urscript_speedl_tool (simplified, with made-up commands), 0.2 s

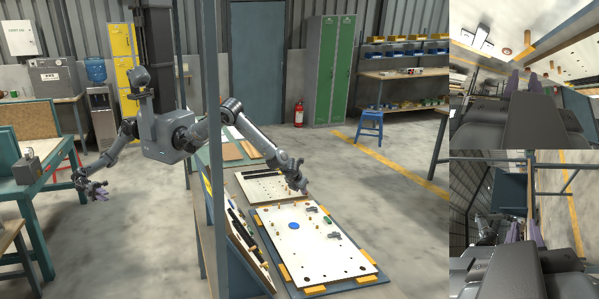R -649 776 1338, 80 0 -60, -12 98 -16, 24. L 341 732 1261, 37 81 46, -71 -8 70, 25. Base. Camera 821, -1 37 93, 100 4 0

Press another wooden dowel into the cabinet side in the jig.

right: speedl(in_tool([0.000, 0.000, 0.000, 0.00, 0.00, 0.00]), a=5)
right: rq_move(191)
left: speedl(in_tool([-0.046, 0.198, 0.096, -0.15, -0.16, -0.45]), a=5)
left: rq_move(187)
set_base([0.000, 0.000, 0.00])
